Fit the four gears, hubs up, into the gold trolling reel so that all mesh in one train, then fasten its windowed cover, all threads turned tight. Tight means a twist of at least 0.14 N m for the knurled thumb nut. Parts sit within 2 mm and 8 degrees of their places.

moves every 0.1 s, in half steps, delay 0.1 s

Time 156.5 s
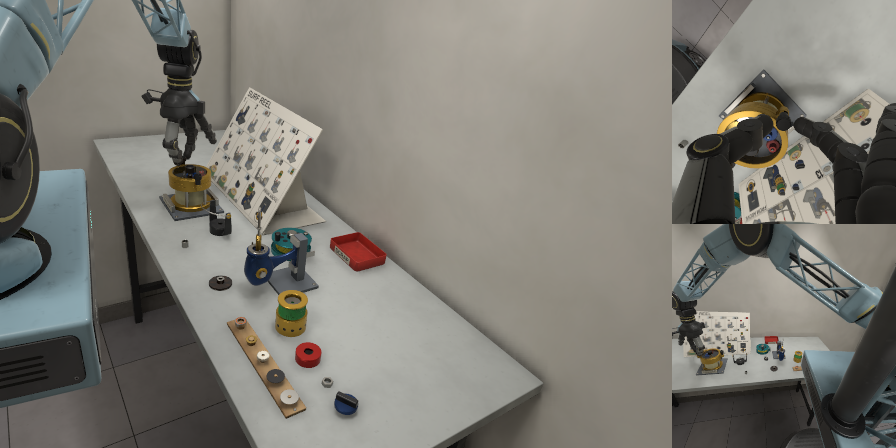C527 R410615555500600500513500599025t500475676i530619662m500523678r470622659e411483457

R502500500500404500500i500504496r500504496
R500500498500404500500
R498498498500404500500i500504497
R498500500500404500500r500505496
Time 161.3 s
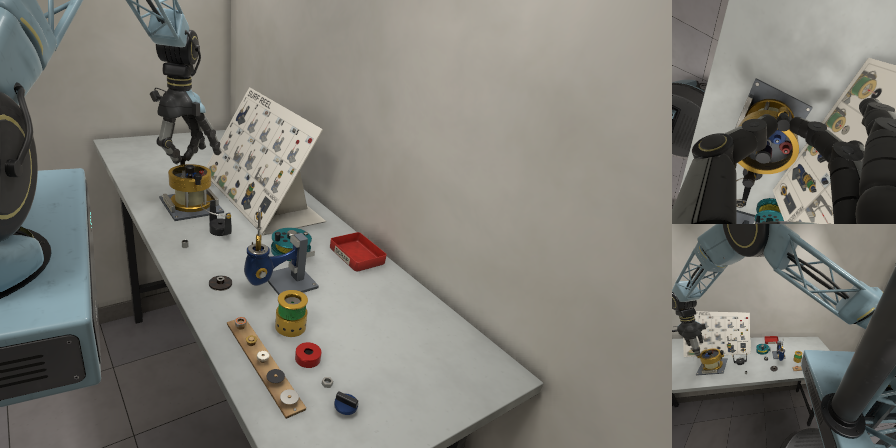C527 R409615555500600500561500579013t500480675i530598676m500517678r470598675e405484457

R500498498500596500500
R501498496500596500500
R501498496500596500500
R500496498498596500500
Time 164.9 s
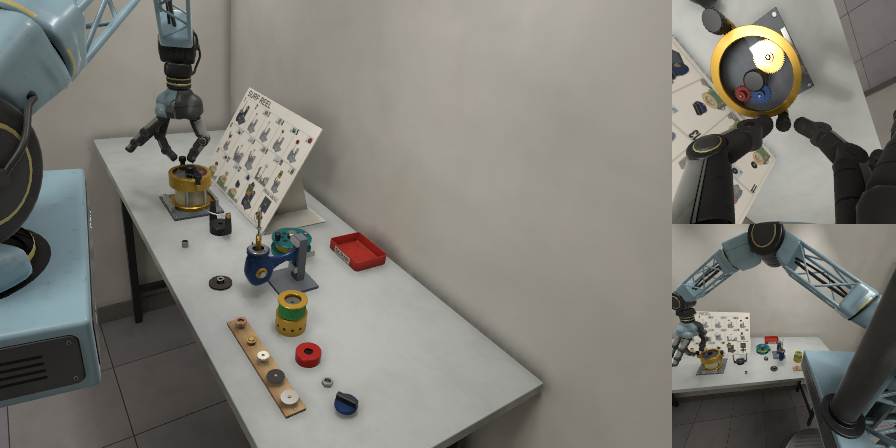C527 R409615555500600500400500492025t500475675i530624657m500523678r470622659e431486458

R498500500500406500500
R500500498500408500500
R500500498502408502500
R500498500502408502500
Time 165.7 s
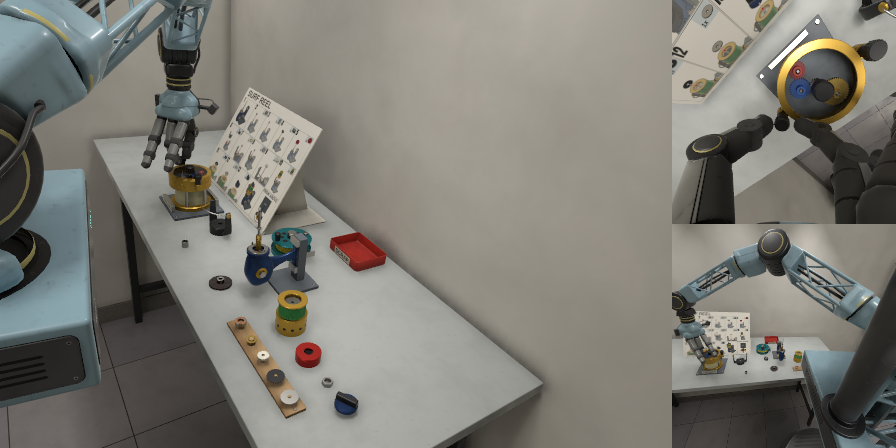C527 R409615555500600500486500401025t500475675i530624657m500523678r470622659e445493459

hold
hold
R502500498500506500500t500501501m500498500r500502498
R500500500500510500500t500504501m500495500
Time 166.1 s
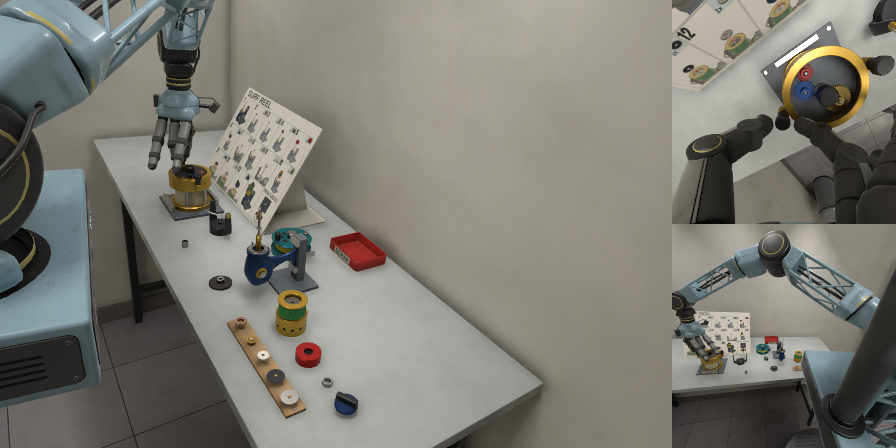C527 R409615555500600500495500400025t500475675i530624657m500523678r470622659e446494459

R500500500500514500500
R500500500500518500500t500505500m500495500r500503497
R500498498500532500500t500501500m500495500
R500498498500548500500t500503499i500500501m500496499r500503497
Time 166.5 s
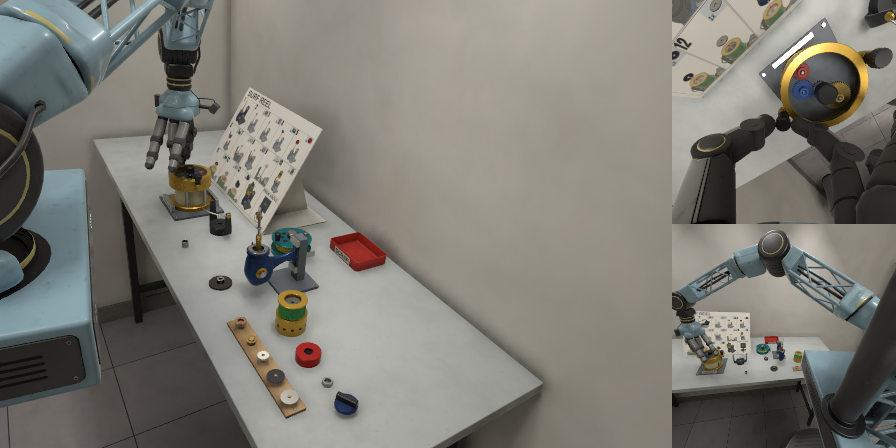C527 R409615555500600500485500401018t500477676i530624657m500518678r470621660e445493459

R498498500500568500500t500507497i500495504m500492496r500501499
R500500500500584500500t500511496i500493506m500487494r500496503
R500498500500592500500i500492506r500493505
R500498500500596500500i500492506m500487495r500493506
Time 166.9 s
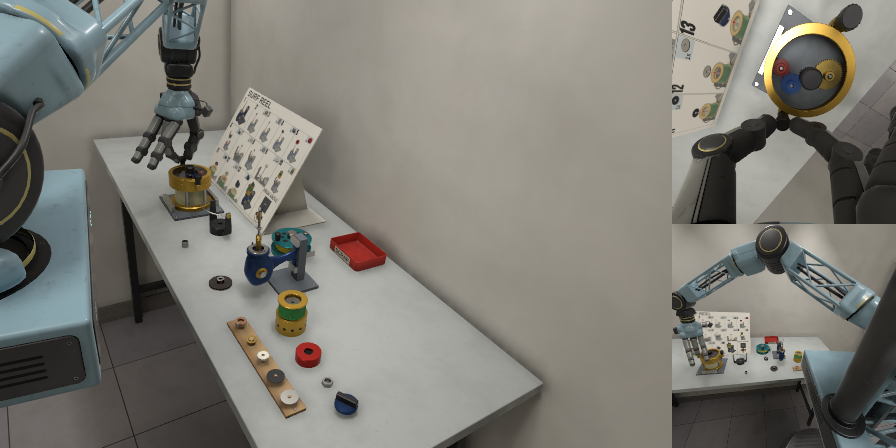C527 R409615555500600500442500419014t500479676i530621660m500516677r470619662e441491459

R500498500500596500500i500492506r500496503
R500498498500596500500i500492505r500498501e457482499
R500498498500596500500i500492505
R500498498498596500500i500492505r500497502
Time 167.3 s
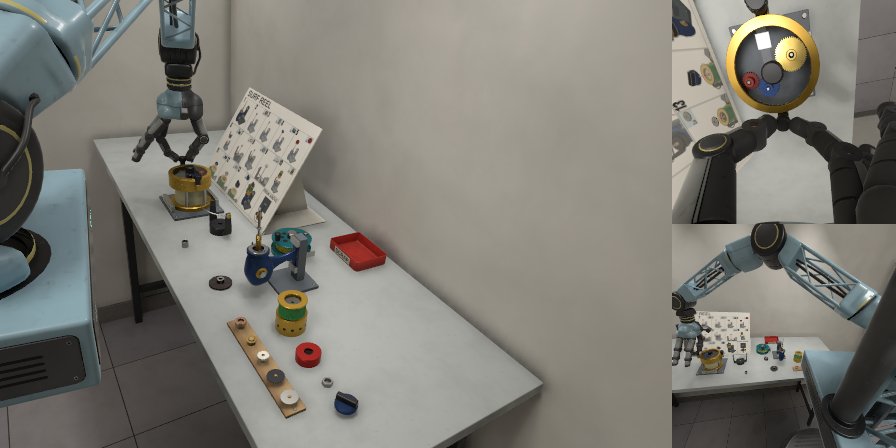C527 R409615555499600500403499475013t500480676i530611667m500516677r470610669e433487458

R500498498498596500500i500492505r500495503
R500498498500596500500i500492504
R500498498500596498500i500491504
R502498498498596500500i500493504r500497501
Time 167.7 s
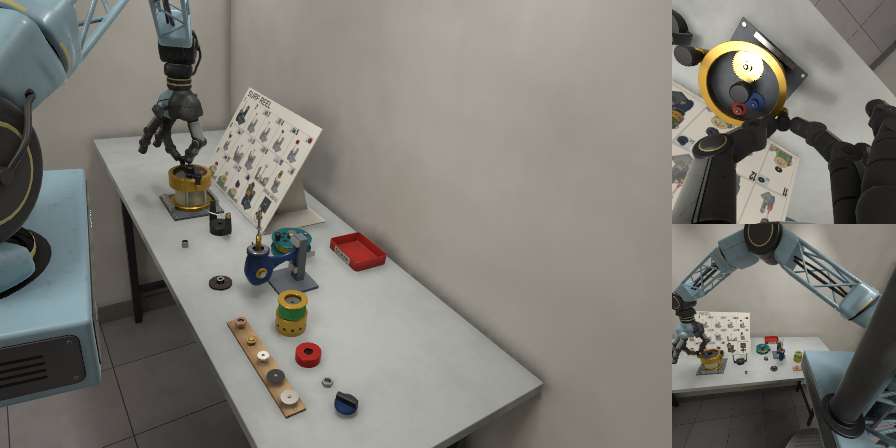C527 R409615555499600500410499544013t500480676i530602673m500516678r470605672e425485458

R500498498498596500500
R502498498500596500500r500497502
R500498498500596500500r500495502
R500498498500598500500
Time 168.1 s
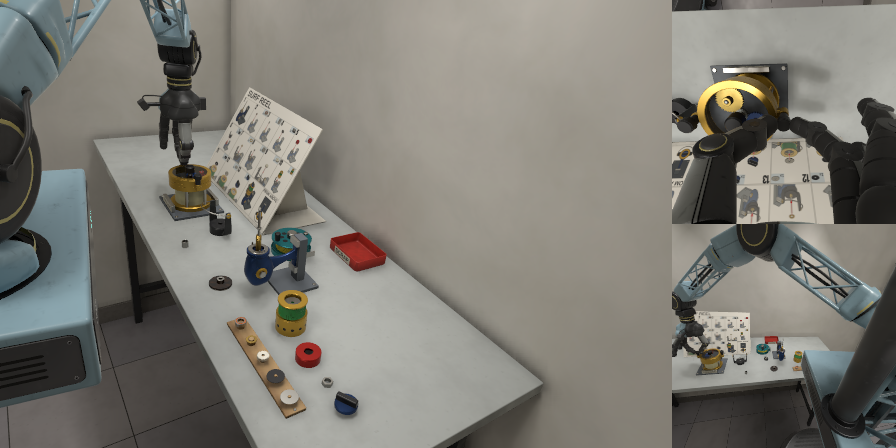C527 R409615555499600500460500592013t500480675i530595676m500517678r470602673e418484458

R502498498500598500500m500486494r500498501
R500498498500596498500r500497501
R500498498498596500500
R502498498500596500500
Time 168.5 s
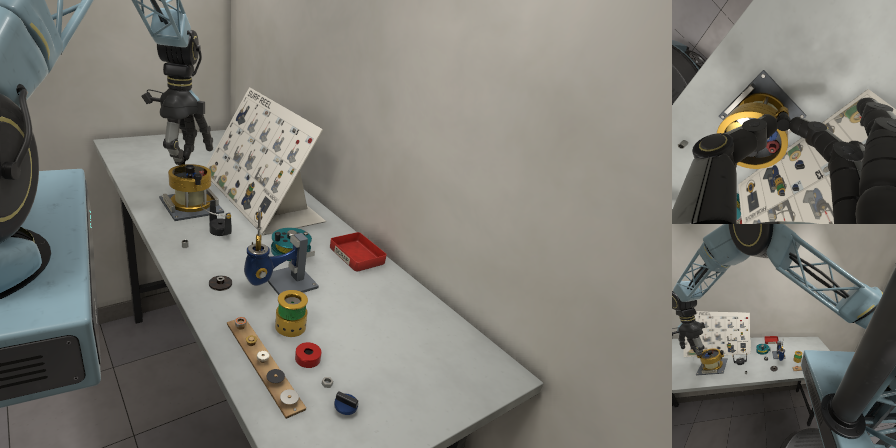C527 R409615555500600500530500595013t500480675i530595677m500517678r470598675e410483457

R502498498500596500500
R500496498500596500500
R500498498500596500500e454506497
R500498498500596500500
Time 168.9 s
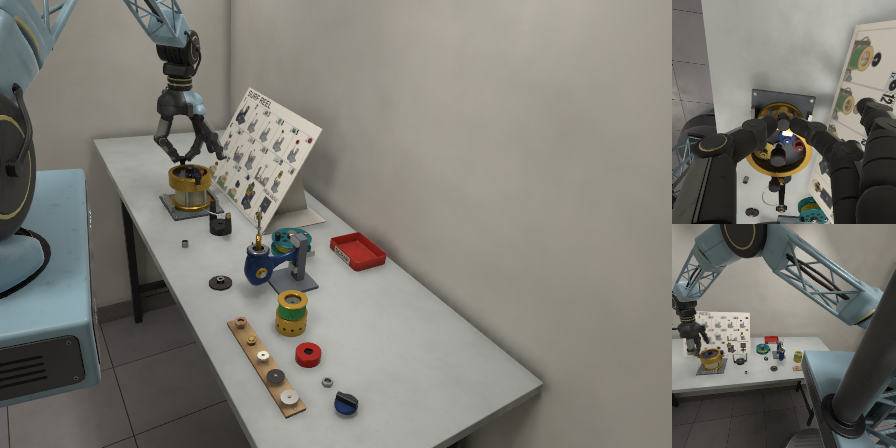C527 R410615555499600500585501553013t500480676i530595677m500516677r470595676e402484457

R500496498500596498500
R500498498500596500500
R501498496500596500500
R500496498498582500500
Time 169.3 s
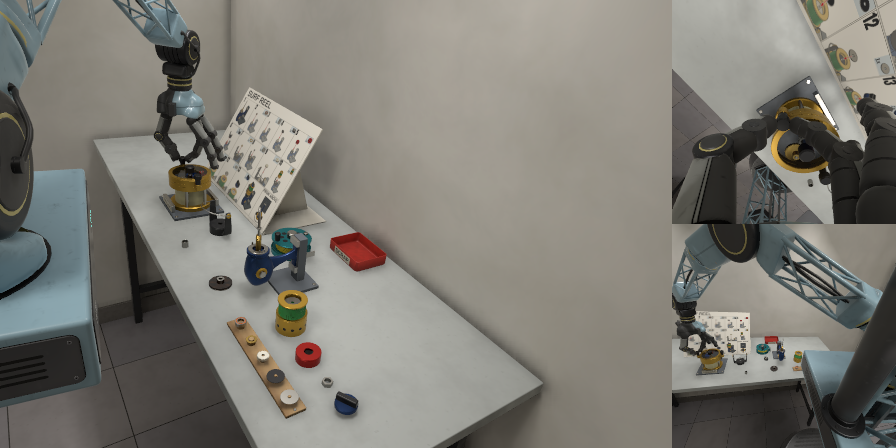C527 R410615555499600500599501485013t500480676i530595677m500516677r470595676e394486457

R500496498498546500500
hold
hold
R500498498500490498500t500508497m500489496
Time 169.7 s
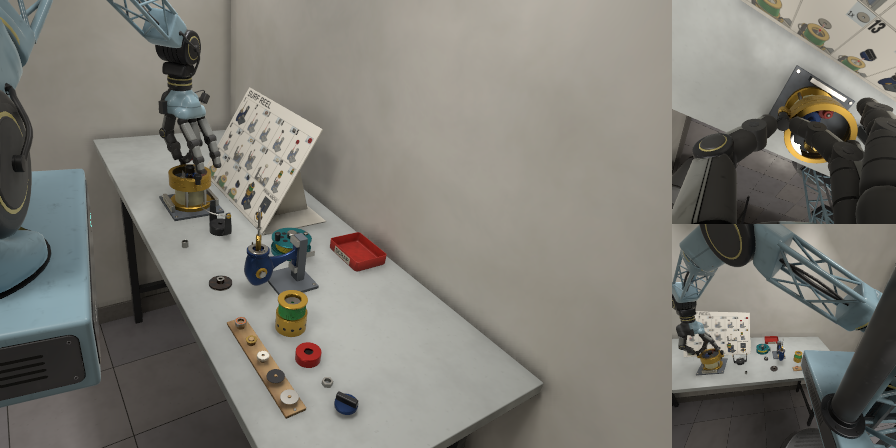C527 R410615555499600500586500449013t500480676i530595677m500516677r470595676e390487457

R500498498500482498500t500503499m500495499
R502498498500466500500t500499500m500501500
R502498498500450500500
R502498500500430500500t500499500
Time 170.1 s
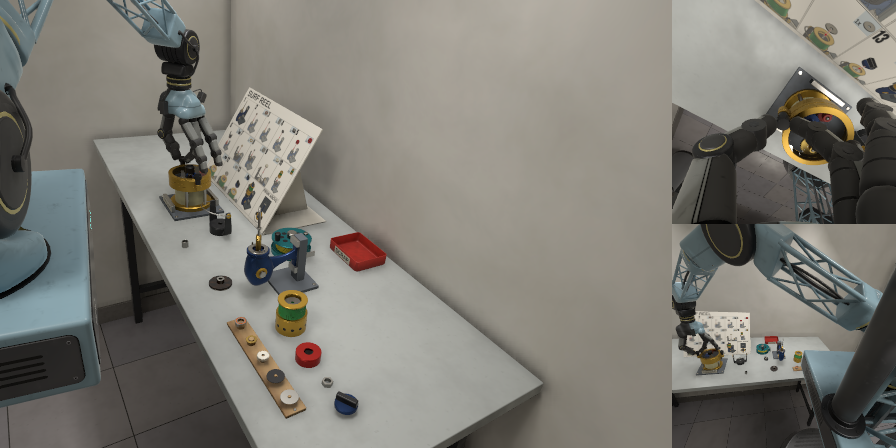C527 R409615555500600500592500461015t500479676i530595677m500517678r470595676e391487457

R498500500500412500500m500501500
R500500500500404502500t500498500m500502500
R500500498500402502500t500497500m500503500
R500500500500404500500
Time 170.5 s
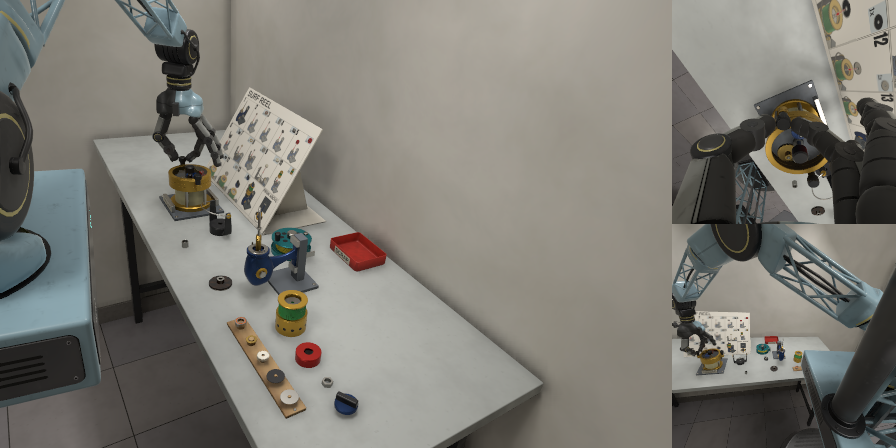C527 R410615555500600500598500520018t500477676i530595677m500519678r470595676e398485457

R500500500500404500500t500499500i500513493m500503500r500514493e531494500
R498498500500404502500i500520488r500517491
R500498500500402502500i500522486m500502500r500517490
R500498500502402500500i500516489r500516489
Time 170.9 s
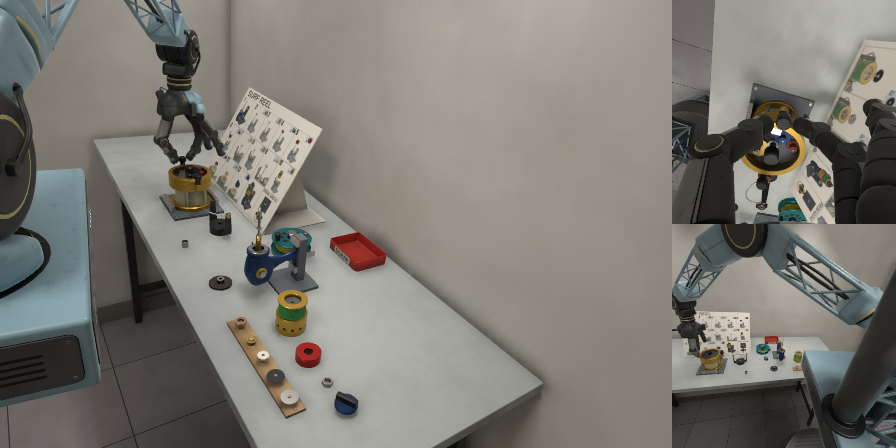C527 R409615555500600500562500579024t500475676i530605671m500522678r470605671e405484457

R498500500502404500500i500511491r500513490
R498500498500404500500i500507494r500510492
R500500498500404500500
R500500500500404500500
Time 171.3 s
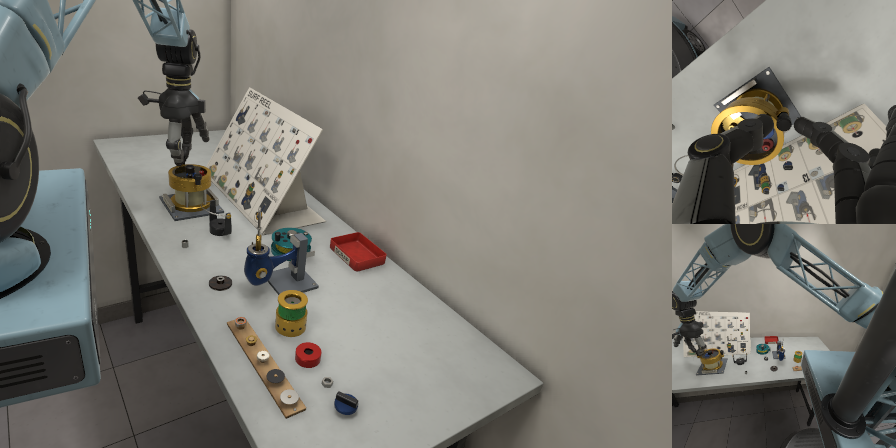C527 R409615555500600500495500600025t500475676i530622659m500523678r470622660e413483458

R500498500500404500500r500501499
R500498500500404500500r500501499
R500500498500404500500
R500500498500404500500e532508502
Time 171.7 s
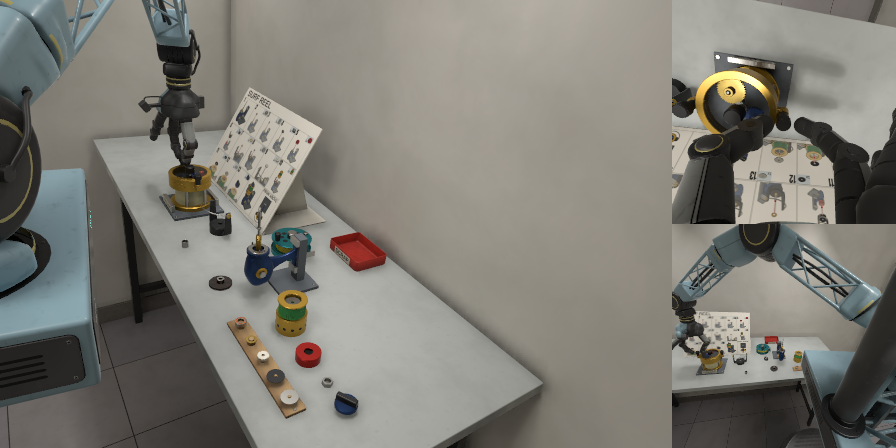C527 R409615555500600500431500573025t500475676i530624657m500523678r470624657e422484458

R500500498500404500500
R498500500500404500500
R498500498500402500500
R500500498500404500500
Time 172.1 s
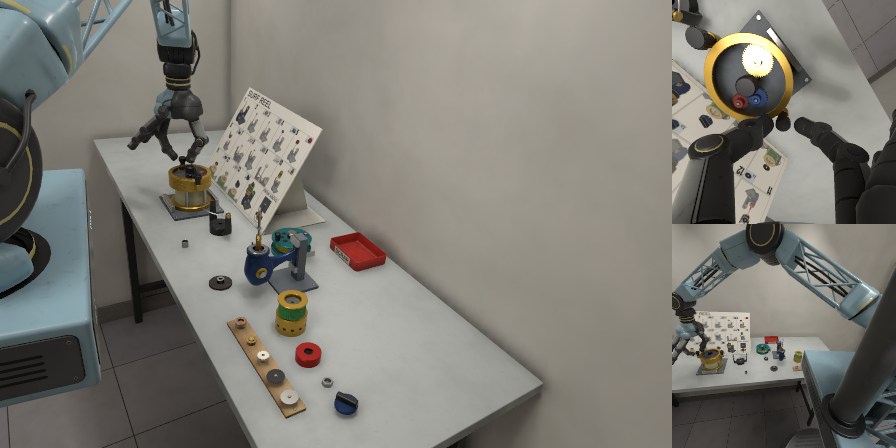C527 R409615555500600500401500510025t500475676i530624657m500523678r470625657e429485458

R500498498500406502500
R500498500500408502500
R502500500500408500500
R500502500500408500500
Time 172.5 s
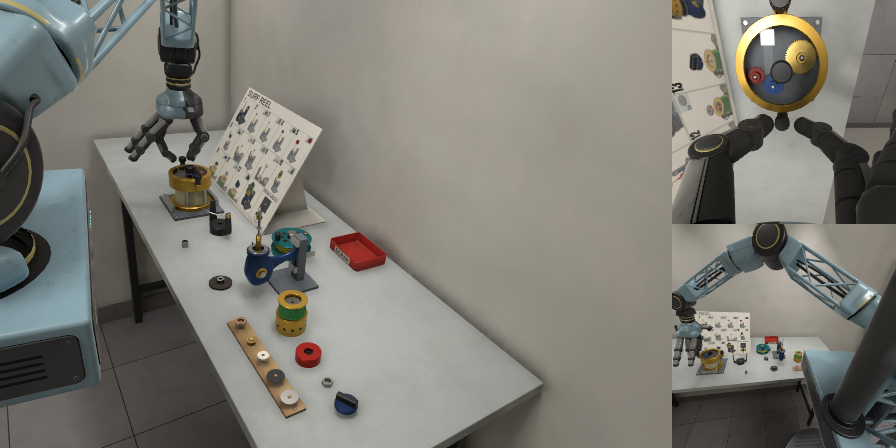C527 R409614555500600500417500444025t500475676i530624657m500523678r470625657e437488458

R500500500500406500500
R502498498500408500500
R500500498500416500500
R500500500502450500500
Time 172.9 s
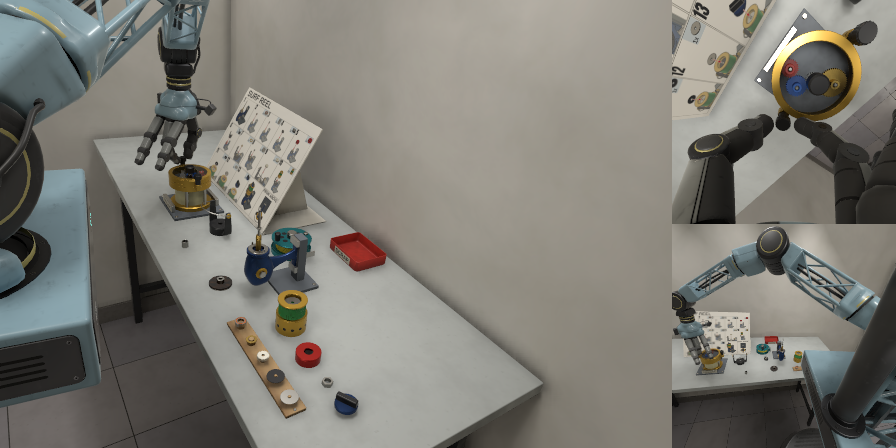C527 R409615555500600500471500404025t500475676i530624657m500523678r470625657e443492459

R498500500500482500500
hold
hold
R502500498500506500500t500503500m500499500
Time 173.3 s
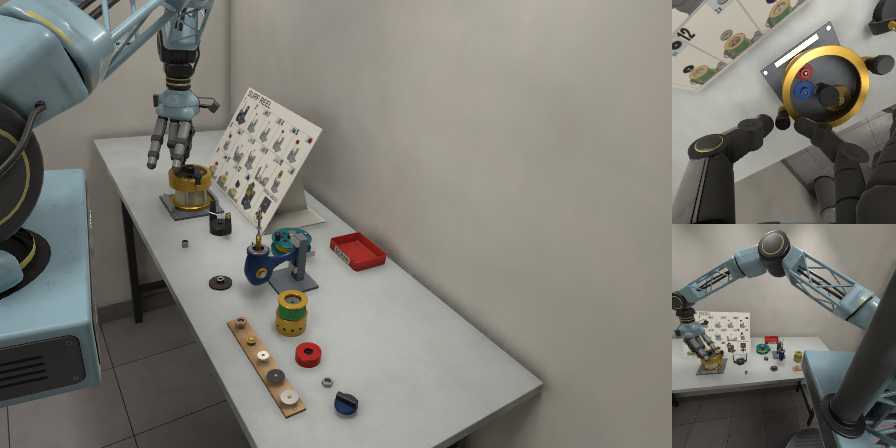C527 R409615555500600500494500400025t500475676i530624657m500523678r470625657e445494459

R500498498500510500500t500506500m500496500
R500498500500514500500
R500500500500518500500t500501499m500496500
R500500498500532500500t500499499m500496500
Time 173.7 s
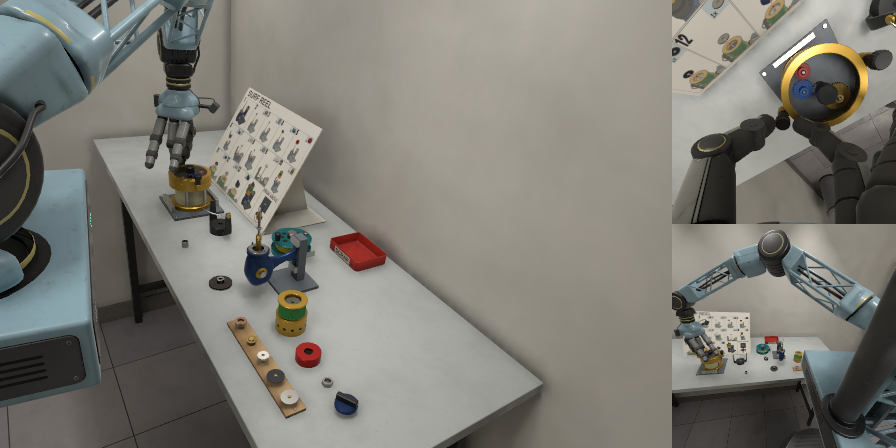C527 R409615555500600500488500401019t500478677i530624657m500520678r470625657e445493459

R500500498500548500500m500496500
R500498500500568500500m500495500
R500498500500584500500m500495500
R500498500500592500500t500503499m500496498r500499501
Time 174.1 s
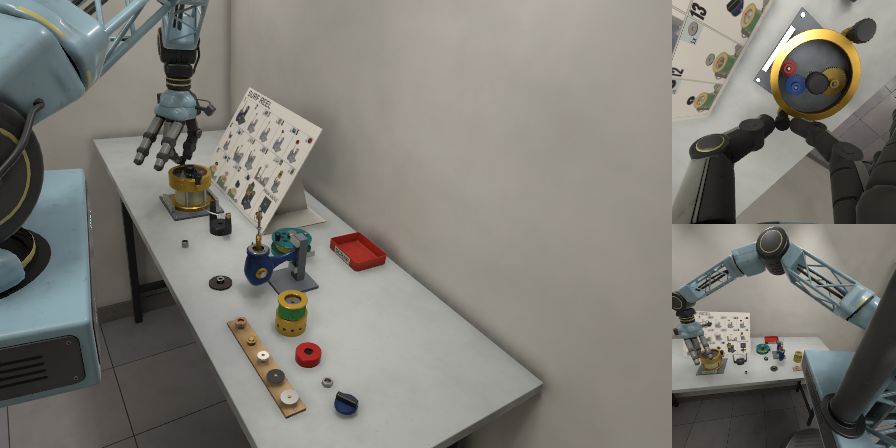C527 R409615555500600500455500411017t500477676i530624657m500517678r470625657e442491459

R500500500500594500500t500506498i500495504m500491496r500494505
R500498500500596500500t500510497i500493506m500486494r500493506
R500498500500596500500i500492506m500486494r500493506
R500498500500596500500i500492506m500486494r500492506
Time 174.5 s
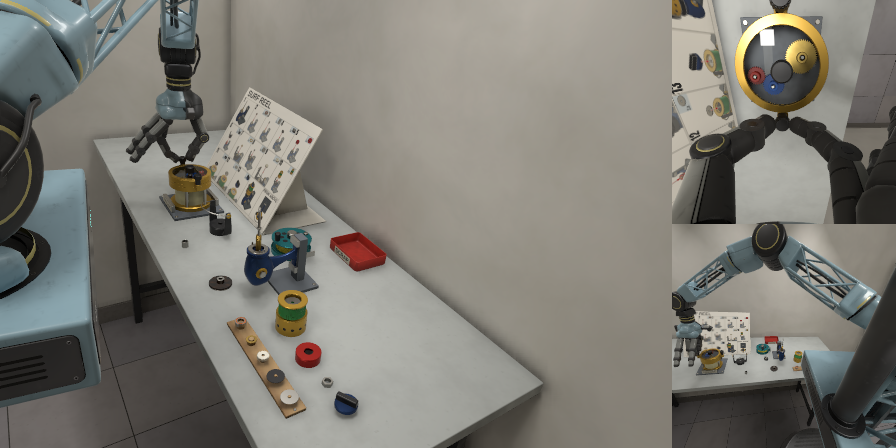C527 R409615555499600500409499459015t500478675i530620660m500516678r470620661e435488458

R502498500500596500500t500509497i500492506m500486494r500492506
R502498498500596500500i500492505r500492506e455488501
R502498498498596500500i500492505r500492505
R502498498498596500500i500492505m500485494r500492505
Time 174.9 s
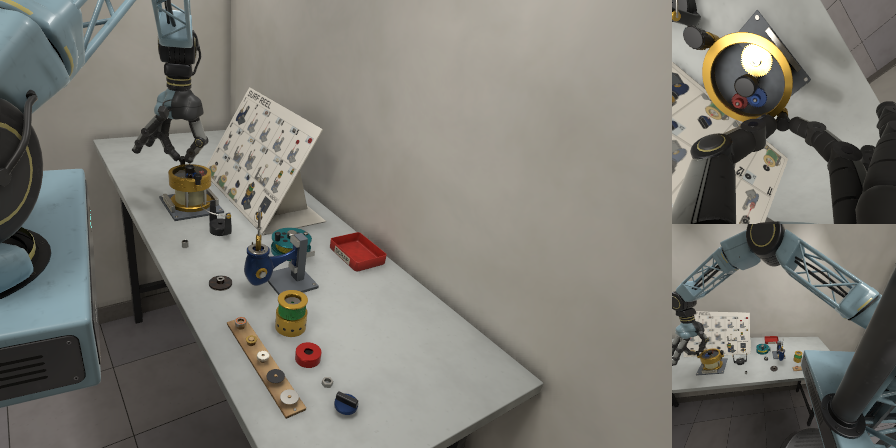C527 R409615555499600500404499528014t500479675i530611667m500516678r470612667e427485458

R502498498500596500500i500492505r500494504
R500498498500596498500i500492505r500494504
R502498498500596498500i500492504r500496502
R502498498500596500500r500499500
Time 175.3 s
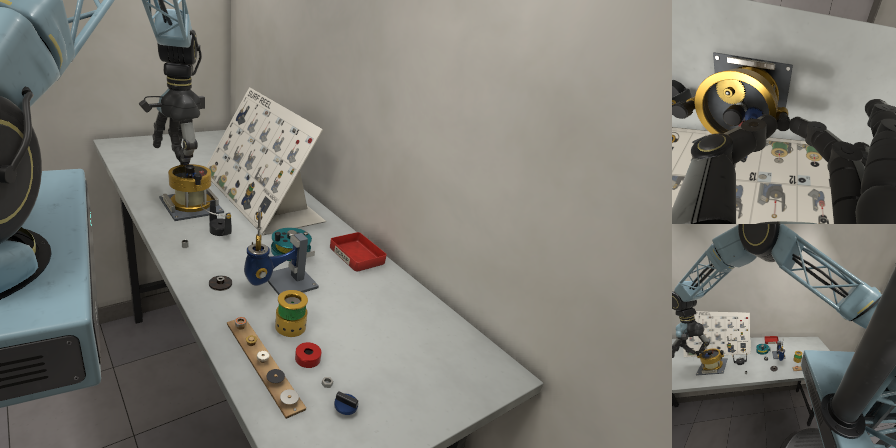C527 R409615555500600500445500584014t500479675i530601673m500516678r470604673e419484458

R502498498500596500500
R503498496500596500500i500497501r500498501
R501498496498596500500
R501498496500596500500
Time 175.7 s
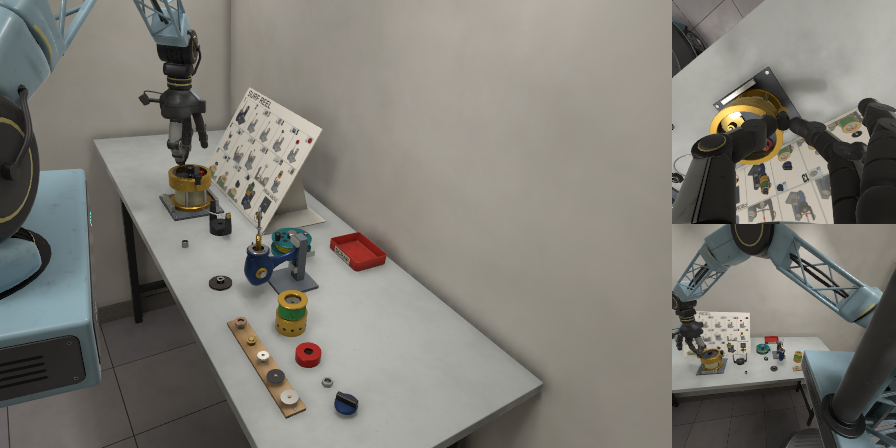C527 R409615555500600500513500599013t500480675i530596676m500516678r470602673e411483458

R501500496500596500500
R501498496500596500500
R500500498498596500500
R500500498498596500500
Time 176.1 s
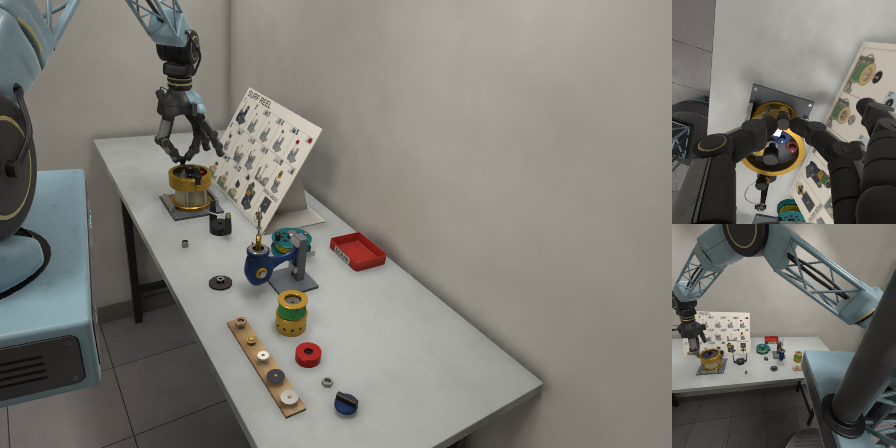C527 R410615555499600500574500567013t500480675i530594676m500516678r470599675e404484457

R500498498500596500500
R501498496500596498500
R501500496500596498500e454510497
R500500498500596500500
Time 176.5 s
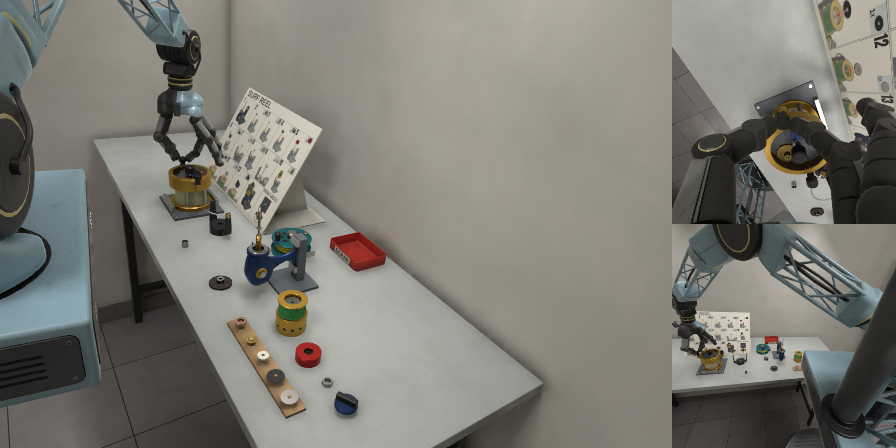C527 R410615555499600500600501503013t500480675i530594676m500516678r470599675e397485457

R500500498500582500500
R500498498500546500500
hold
R500500500
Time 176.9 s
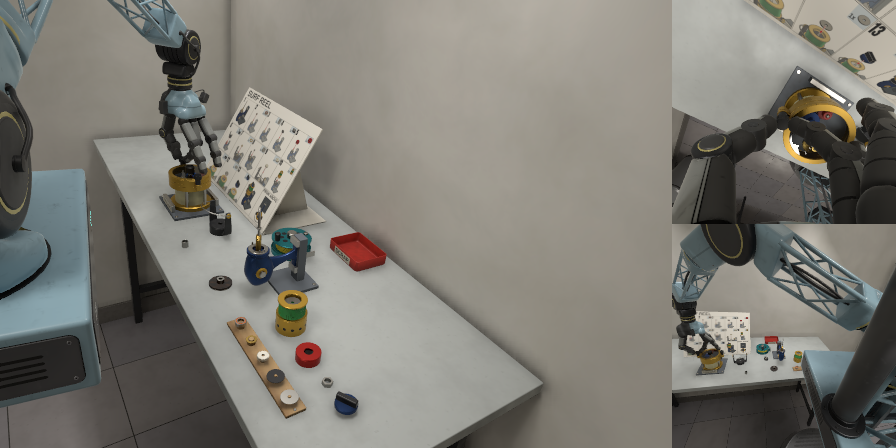C527 R410615555499600500587501450013t500479675i530594676m500515678r470599675e390487456

hold
R500500500500496500500t500505499m500492497r500499500
R500500500500490500500t500501500m500498500r500499500
R500500500500478500500t500499500m500501500r500501500
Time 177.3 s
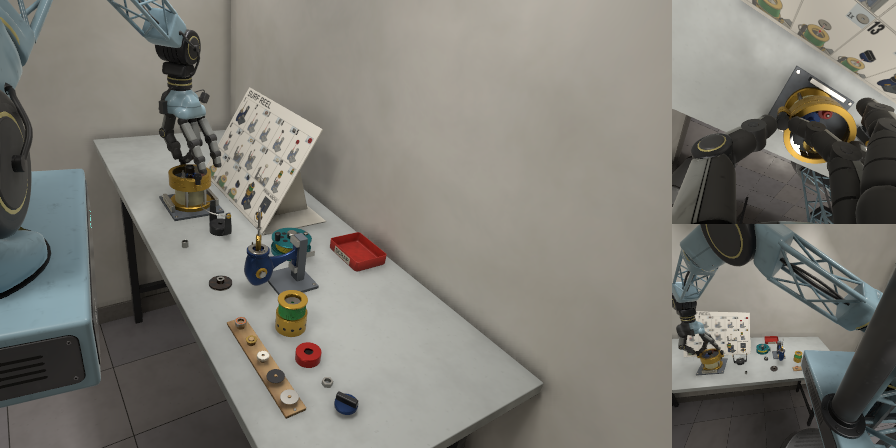C527 R410615555499600500587501451013t500479675i530594676m500515678r470599675e390487456

R500500500500462500500r500501500
R500500498500444500500t500499499m500500499
R500498498500424500500t500499500m500501500
R500498500500410500500t500496500m500503500
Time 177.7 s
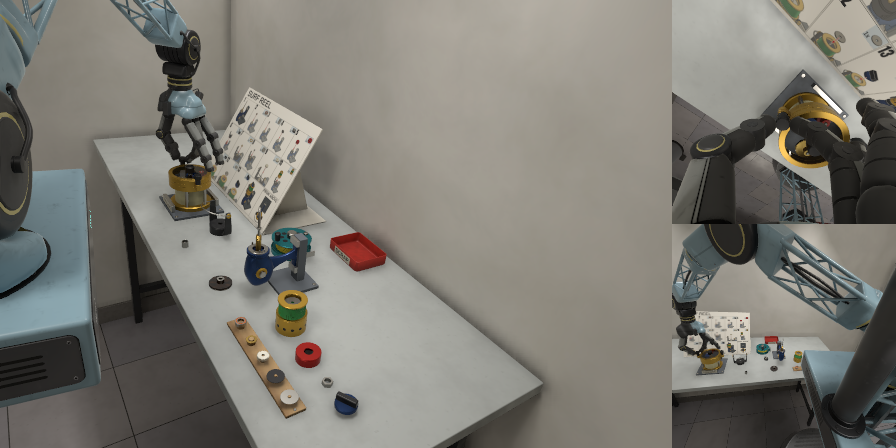C527 R410615555500600500597500475016t500478675i530594676m500517678r470599675e393486457

R500498500500404500500t500496500m500503500
R500500500500402500500t500497500m500503499
R500500500500402500500t500499500i500511494m500504500r500509494e533494501
R500500500500404500500t500501500i500520489m500503500r500514491
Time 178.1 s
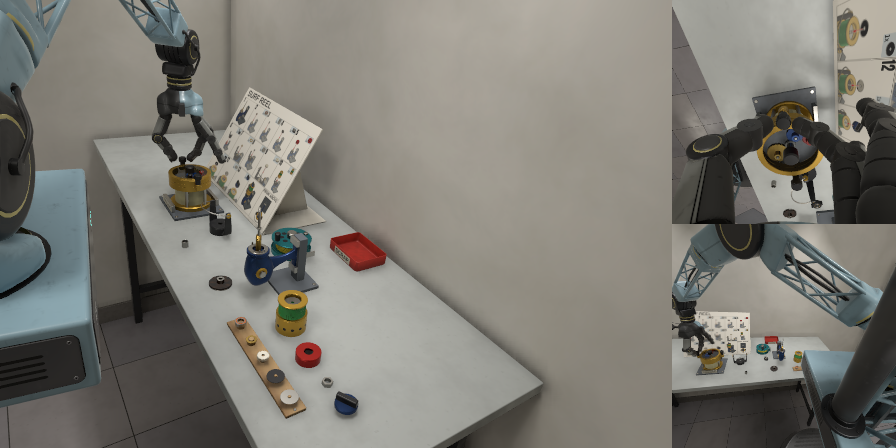C527 R409615555500600500591500542023t500474675i530594676m500520678r470599675e401484457

R500500500500404500500i500520489r500516490
R500498500500404502500i500515490r500516489
R500498498500404502500t500500501i500512491r500512491
R498500498500404500500i500509493r500507494
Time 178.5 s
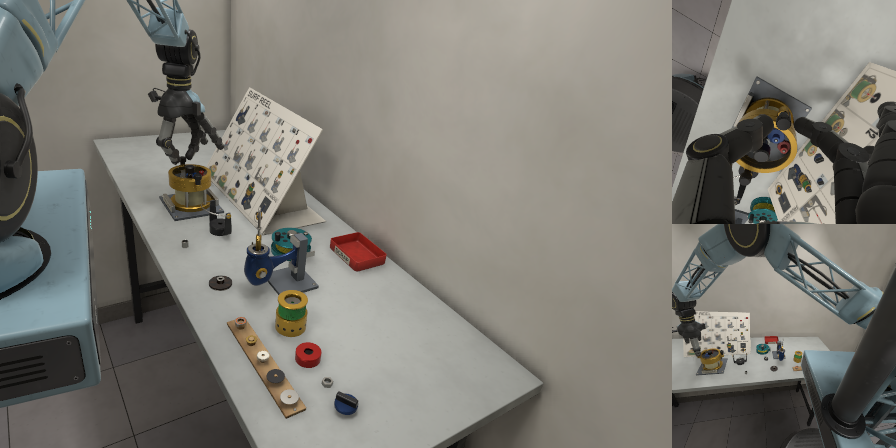C527 R409615555500600500542500591025t500475675i530615665m500523678r470617664e408484457

R498500500500404500500i500506495r500504496
R500498500500404500500
R502500498500404502500i500501499
R498500498500402502500i500504497r500501499
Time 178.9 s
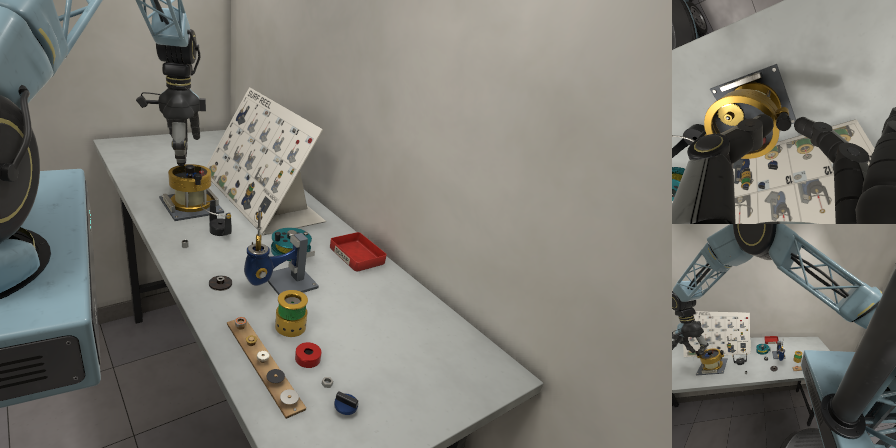C527 R409615555500600500473500596025t500475676i530622659m500523678r470623658e416484458

R498500500500404500500e531504500
R500498500500404500500i500502498
R500500498500404500500
R502500498500404500500
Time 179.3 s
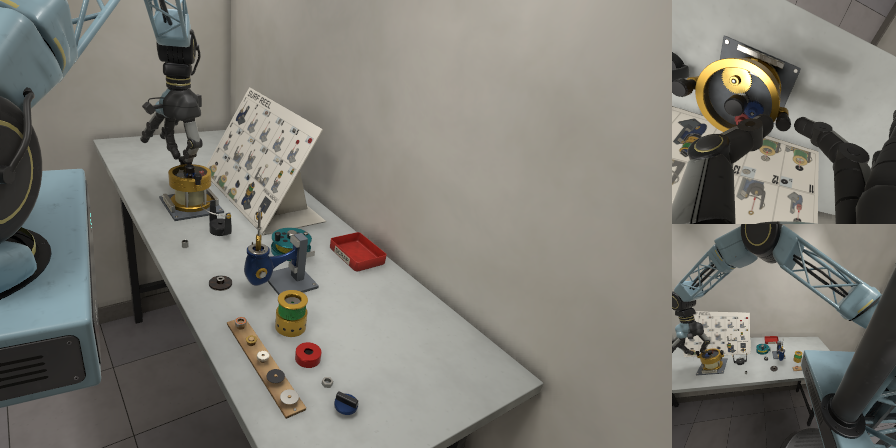C527 R409615555500600500416500555025t500475676i530625657m500523678r470624657e424485458

R500500498500404500500
R498500500500404502500
R500500498500404502500
R500500498502404500500
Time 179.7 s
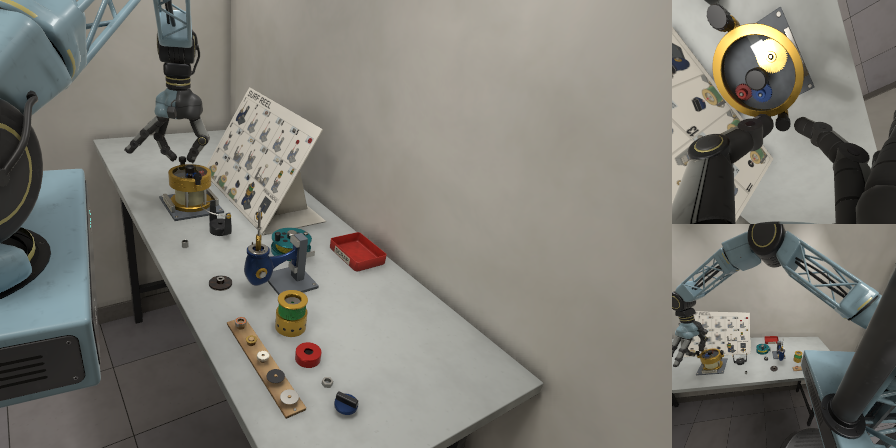C527 R409615555500600500401500487025t500475676i530625657m500523678r470624657e432487458

R498500498502404500500
R500500500500404500500
R502500500500406500500
R500498500500408500500
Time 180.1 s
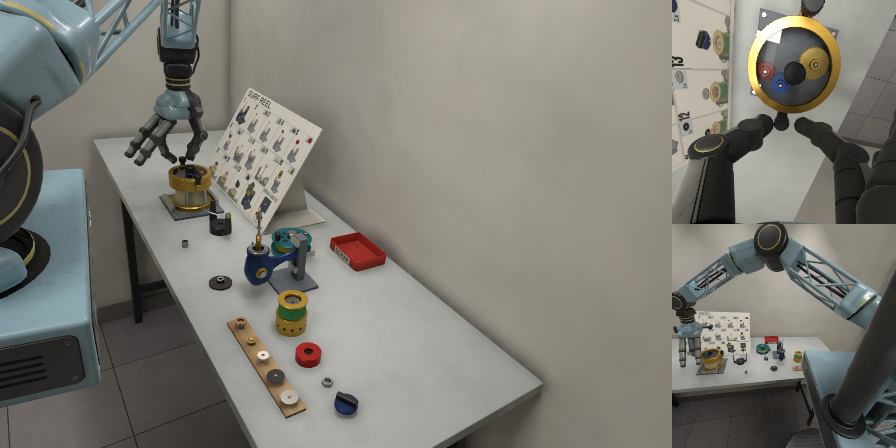C527 R409615555500600500433500426025t500475676i530625657m500523678r470624657e439490458

R500498498500408500500
R500500500500428500500
R500500500500464500500
hold
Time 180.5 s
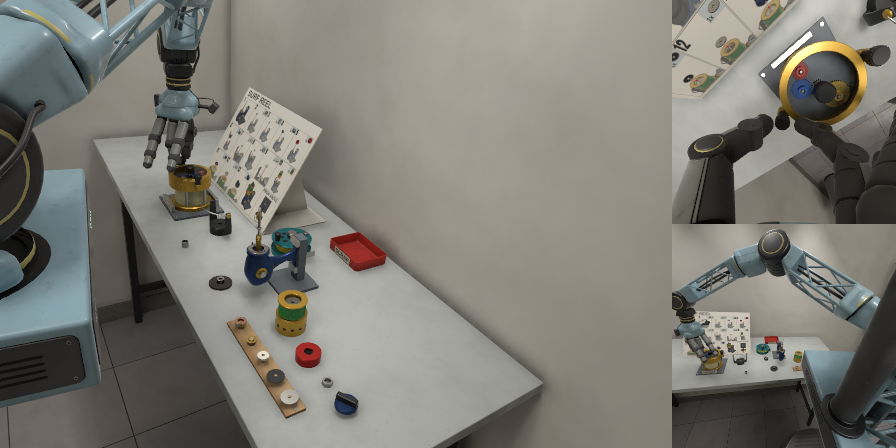C527 R409615555500600500490500401025t500475676i530625657m500523678r470624657e445493459

hold
hold
R502500500500506502500t500504500m500497500
R500500498500510500500t500506500m500495500
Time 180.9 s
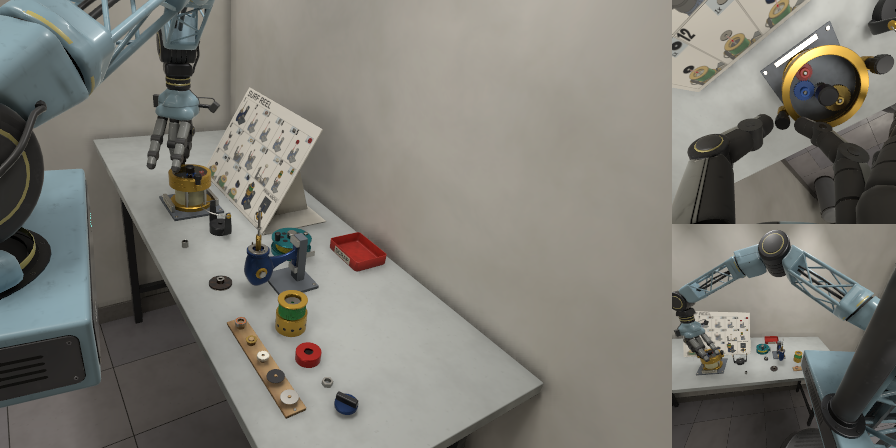C527 R409615555500600500494500400025t500475676i530625657m500523678r470624657e445493459

R500502498500514500500
R498500498500518500500t500501500m500495500
R500500498500532500500m500495500
R500500498500548500500m500495500
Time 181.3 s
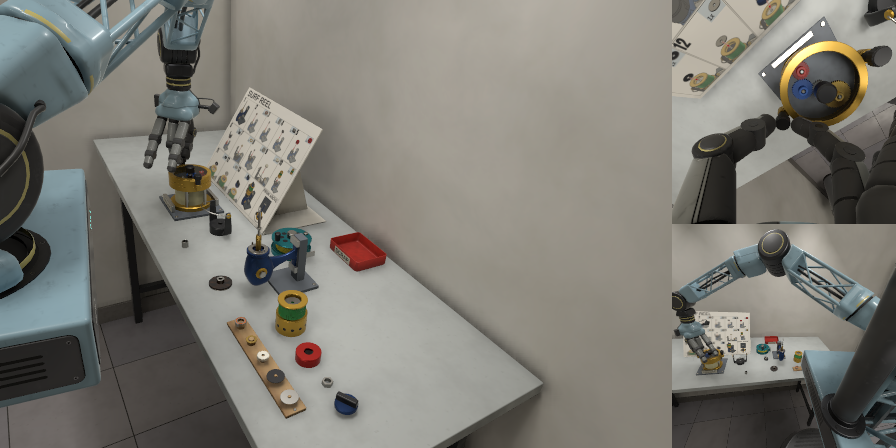C527 R409615555500600500484500401017t500478677i530625657m500518678r470624657e445493459

R500500500500568500500t500502499m500499500
R500498500500584500500t500506498i500498502m500495498r500499501
R500498500500592500500t500510496i500493506m500490495r500493506
R500498500500592500500t500512496m500485494
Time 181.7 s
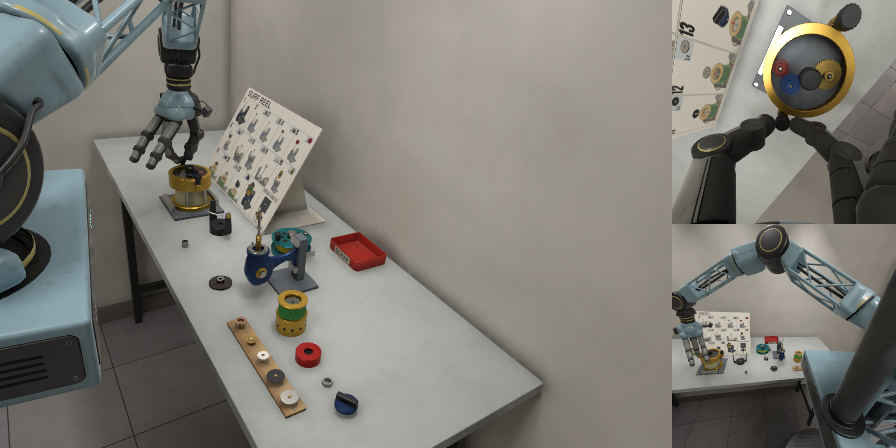C527 R409615555500600500441500419016t500478676i530625657m500517679r470624657e441490458

R500498500500594500500i500493506m500486494r500492506
R500498500500594500500i500492506r500492506
R500498500500596500500t500510497i500492506r500492506
R500498500500596500500i500492506r500492505
